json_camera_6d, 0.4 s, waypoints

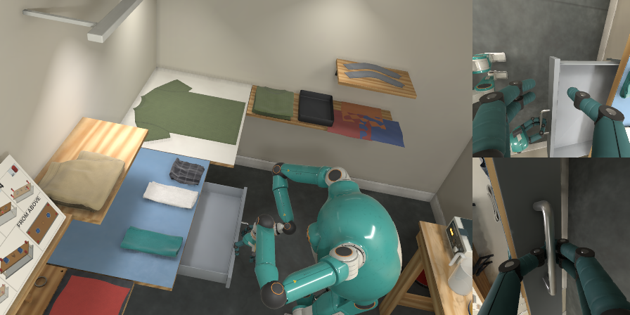R 42 388 2082, -93 19 32, 34 76 55, 0, tips 0 -6 143, 12 -2 144, -12 -1 143. L 37 422 1764, -33 70 64, -93 -35 -10, 50, tips 0 34 145, 12 -33 147, -12 -33 147. Base. Camera 2351, 13 -75 -64
{"right": {"position": [0.042, 0.388, 2.082], "rotation": [0.139, -0.624, 0.769, 0.342, 0.759, 0.554], "gripper": 0.000, "thumb": [0.000, -0.006, 0.143], "index": [0.012, -0.002, 0.144], "middle": [-0.012, -0.001, 0.143]}, "left": {"position": [0.037, 0.422, 1.764], "rotation": [-0.157, 0.625, -0.764, -0.931, -0.352, -0.097], "gripper": 0.050, "thumb": [0.000, 0.034, 0.145], "index": [0.012, -0.033, 0.147], "middle": [-0.012, -0.033, 0.147]}, "base": [0.000, 0.000, 0.000]}

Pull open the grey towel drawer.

{"right": {"position": [0.053, 0.390, 2.082], "rotation": [0.139, -0.625, 0.768, 0.357, 0.755, 0.550], "gripper": 0.000, "thumb": [0.000, 0.008, 0.135], "index": [0.012, -0.012, 0.139], "middle": [-0.012, -0.009, 0.139]}, "left": {"position": [0.037, 0.422, 1.763], "rotation": [-0.157, 0.625, -0.765, -0.931, -0.352, -0.097], "gripper": 0.050, "thumb": [0.000, 0.034, 0.145], "index": [0.012, -0.033, 0.147], "middle": [-0.012, -0.033, 0.147]}, "base": [0.000, 0.000, 0.000]}
